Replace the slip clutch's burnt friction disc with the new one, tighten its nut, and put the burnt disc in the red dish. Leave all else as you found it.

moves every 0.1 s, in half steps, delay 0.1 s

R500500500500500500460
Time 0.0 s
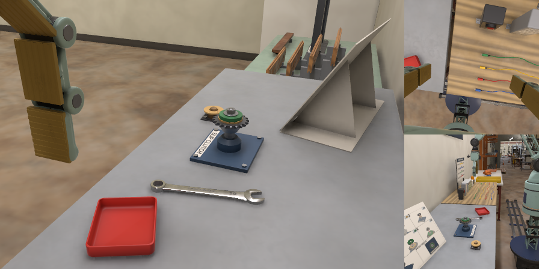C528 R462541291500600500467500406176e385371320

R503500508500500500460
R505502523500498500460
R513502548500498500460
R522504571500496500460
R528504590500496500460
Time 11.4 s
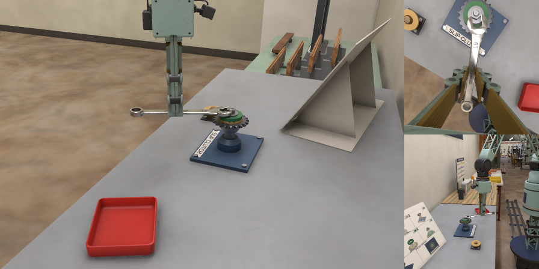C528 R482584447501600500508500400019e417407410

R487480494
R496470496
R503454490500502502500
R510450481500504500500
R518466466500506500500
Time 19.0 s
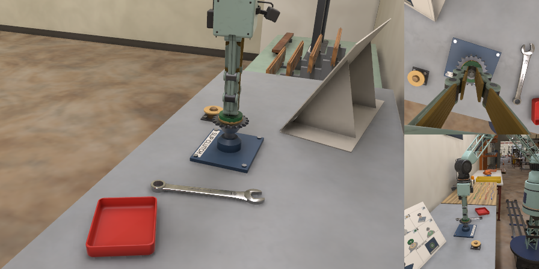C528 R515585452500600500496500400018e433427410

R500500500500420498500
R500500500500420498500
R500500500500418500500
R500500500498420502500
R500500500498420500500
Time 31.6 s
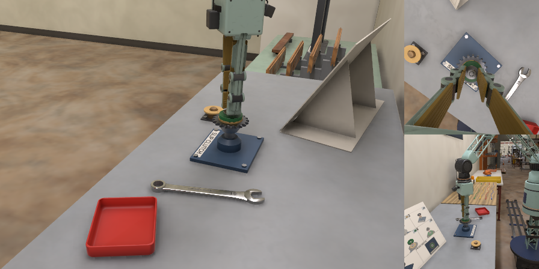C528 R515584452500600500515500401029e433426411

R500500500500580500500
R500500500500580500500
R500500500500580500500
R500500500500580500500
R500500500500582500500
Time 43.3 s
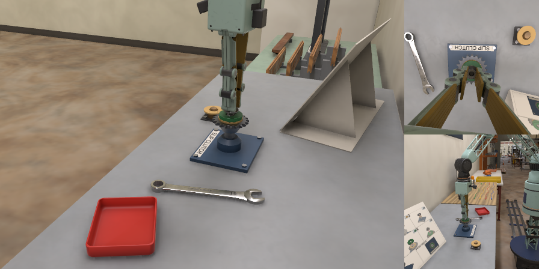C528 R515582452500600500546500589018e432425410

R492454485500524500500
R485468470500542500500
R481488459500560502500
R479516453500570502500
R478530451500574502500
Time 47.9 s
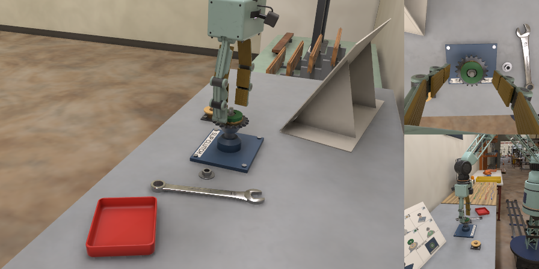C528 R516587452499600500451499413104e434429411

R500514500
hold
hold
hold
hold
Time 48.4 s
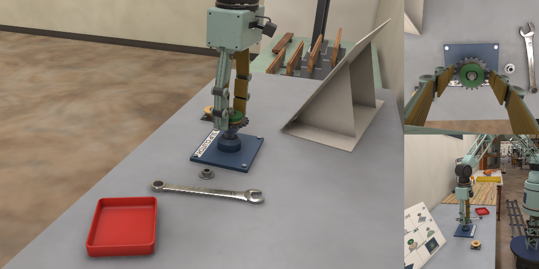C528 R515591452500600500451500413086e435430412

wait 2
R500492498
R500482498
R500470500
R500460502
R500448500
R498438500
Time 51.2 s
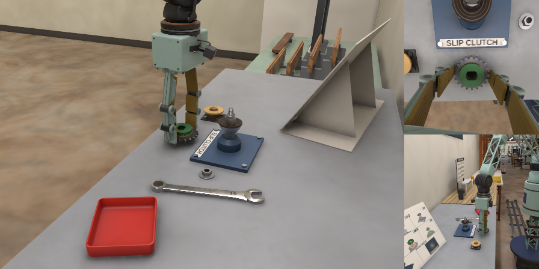C528 R485608464500600499451499413086e426429425

R500506500
hold
hold
R498500500500500500513
hold
hold
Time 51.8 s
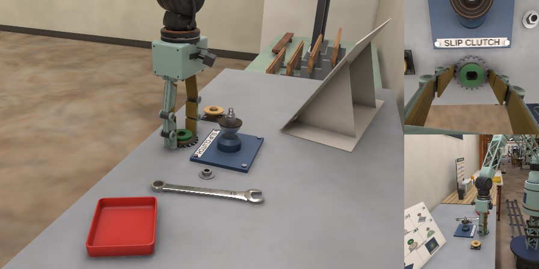C528 R485611464500600500451500413086e427431426

hold
hold
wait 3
R500488500
R500472500
R500444500
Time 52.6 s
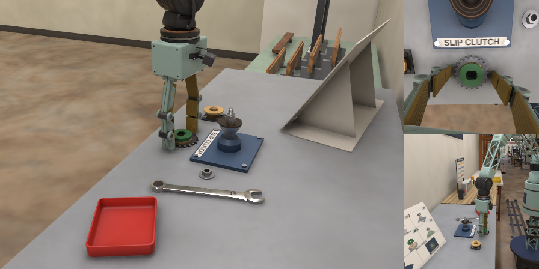C528 R485610464500600500451500413099e426429425

R502424500
R504408498
R511408493500500502475
R536424486
R561444477
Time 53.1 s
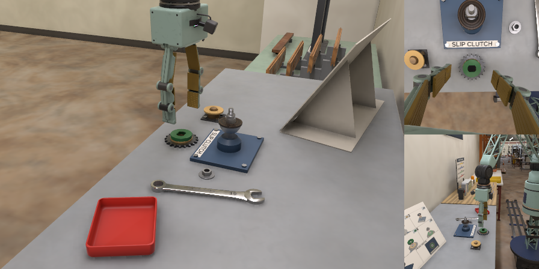C528 R486591463501600500451501413099e420417420

R582462469
R591470464
R591478464
R582488467
R559514475
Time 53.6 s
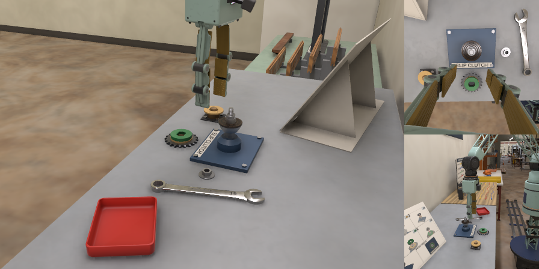C528 R508579455499600500451500413074e429421411

R538540484
R519554494
R506554497
R502544498
R500530500
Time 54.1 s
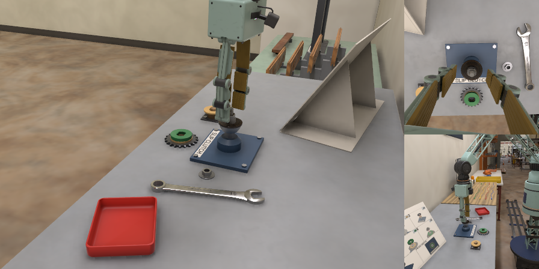C528 R515588452499600500451499413074e434429411

R500514500
hold
R500500500
R500500500500500500471
hold
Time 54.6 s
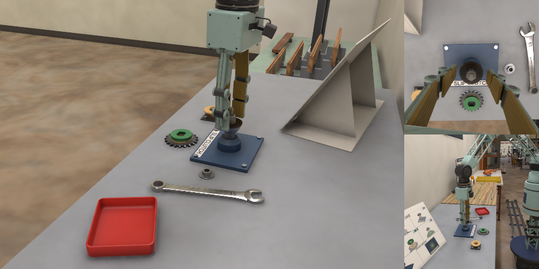C528 R515592452500600500451500413074e435431412

hold
hold
hold
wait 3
R500488500
R500476500
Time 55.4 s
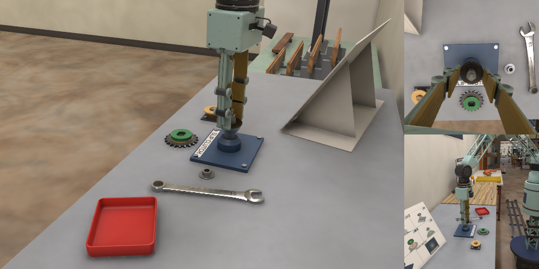C528 R515592452500600500451500413056e435431412

R500466500
R500462500
R500444500
R500426500
R493426491500498500500
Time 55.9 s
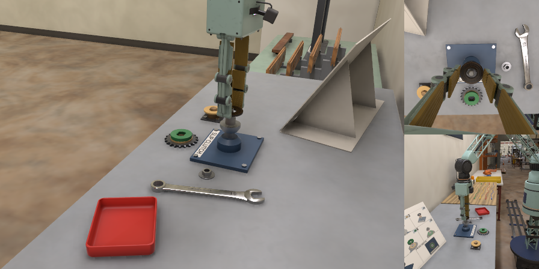C528 R515583452500600500451500413056e432425410

R484446478500494500500
R471478454500490502500
R457506435500486502500
R447528421500482502500
R441530417498480502500
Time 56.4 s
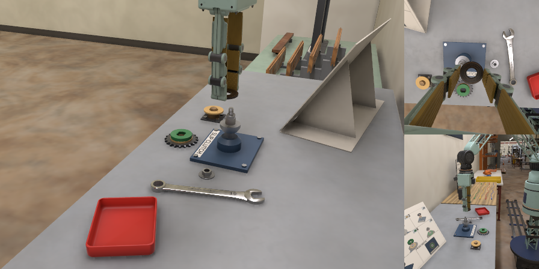C528 R510572443501600501457501410056e426413403

R440532412498480504500
R442534415498480504500
R440534412498480504500
R440532412496480502500
R442532413496480502500
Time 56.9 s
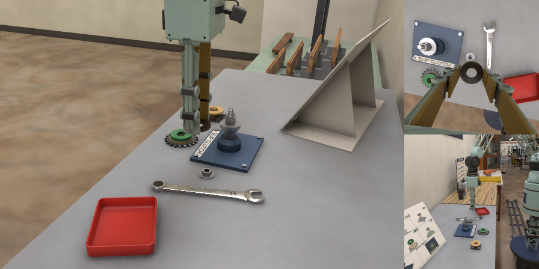C528 R494581420501600501475502403056e423405392

R442534415498480502500
R442534415498482504500
R442534413498482504500
R442532415498480502500
R442534415498480502500
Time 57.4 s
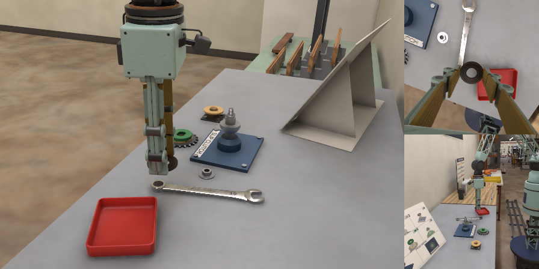C528 R479590397501600501493501400056e424401381

R445532421496482502500
R455532434496486502500
R471532458496490504500
R486530480
R496520496
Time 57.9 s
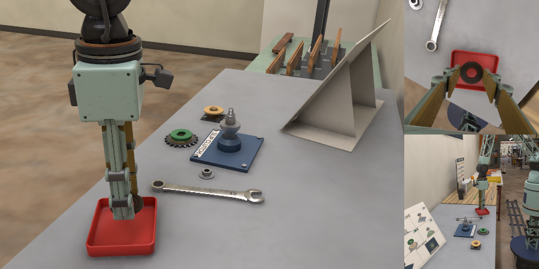C528 R466600378500600501508501400056e428404371

hold
R500500500500500498500
hold
R500500500
hold
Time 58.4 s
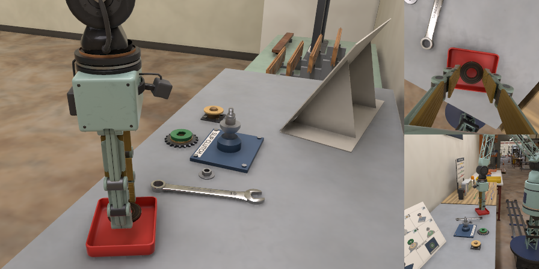C528 R466601378500600500508500400056e429404371

R498508502
R496520502
R496532502
R498534502
R500528500
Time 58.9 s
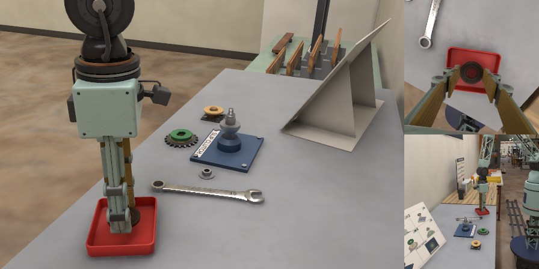C528 R465606378500600500508500400056e433409372

R500520500500500500513
R500508500
hold
R500500500
hold
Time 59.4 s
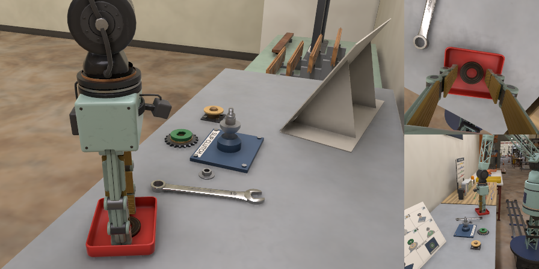C528 R465610378500600500508500400069e434411372

hold
R500488500
R500470500
R500442500
R502424502500500500506
R506426517500502500500
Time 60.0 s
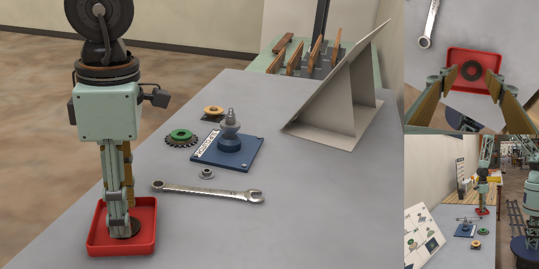C528 R465603378500600500508500400069e430406372

R512444538500506502500
R523472565500510502500
R530492588500512502500
R537504601500514502500
R536506603500514500500
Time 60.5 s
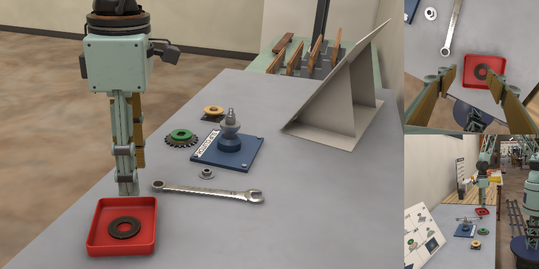C528 R469591391500600500502500400075e422399378

R536504603502514498500
R536504603504514498500
R536506603504514498500
R534506603504514498500
R534504605502514498500
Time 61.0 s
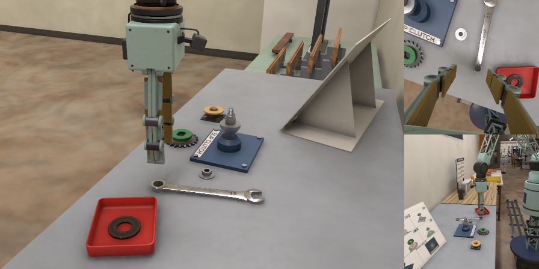C528 R479592418499600499488499401075e423406396

R536506603502514498500
R536508603504514498500
R534506603504514498500
R536504605504512496500
R536506603504512496500
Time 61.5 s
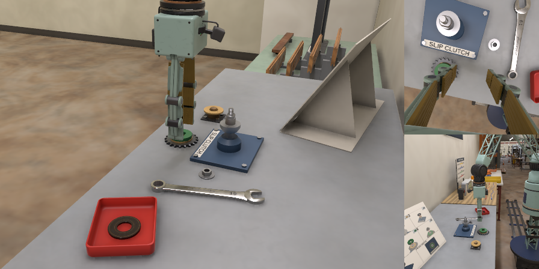C528 R488593445499600498475498403075e424416411

R537506601504514496500
R536506603504514496500
R536506605502514498500
R536506603502514498500
R536508603504514496500
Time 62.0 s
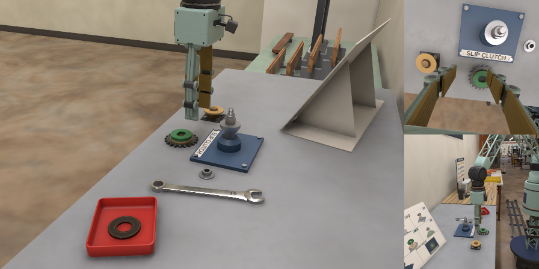C528 R497594473499600498463498407075e426429426

R535506599504514496500
R532508590504512496500
R527514576504510496500
R517520548504506496500
R510524521
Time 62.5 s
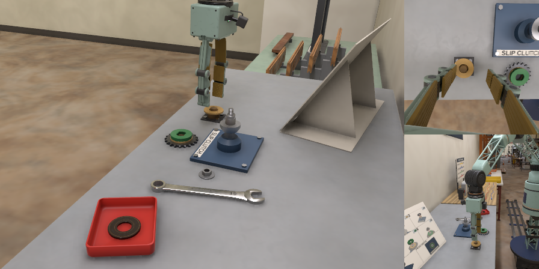C528 R506596499499600498451498413075e428449440

R505518505
hold
hold
hold
R502512500
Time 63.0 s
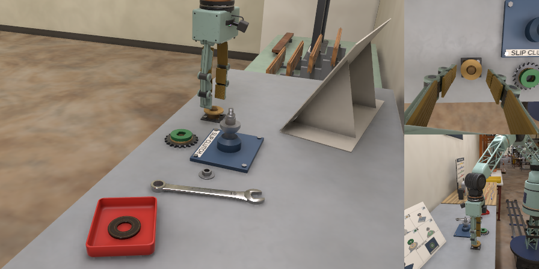C528 R506599500500600500451500413075e428450440

R504524500
R504530500
R500526500
R500514500
hold
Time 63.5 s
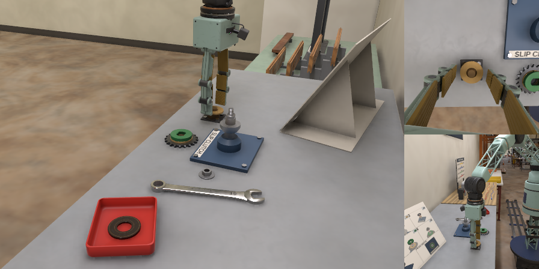C528 R507605500500600500451500413075e430453441

hold
R498500500500500500471
hold
R500500500
hold
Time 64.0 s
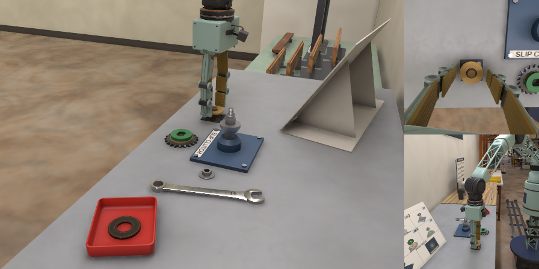C528 R507605500500600500451500413070e430454441

hold
hold
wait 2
R500490500
R500478500
R500462498
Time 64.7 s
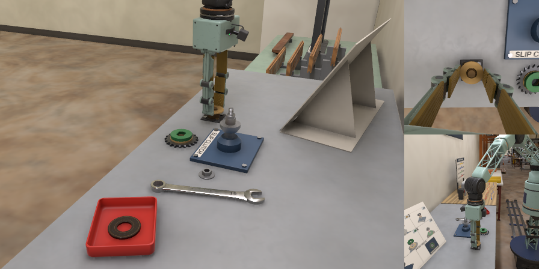C528 R507604500500600500451500413056e430453441

R500450496
R502434484
R506420468
R510422445
R513438427
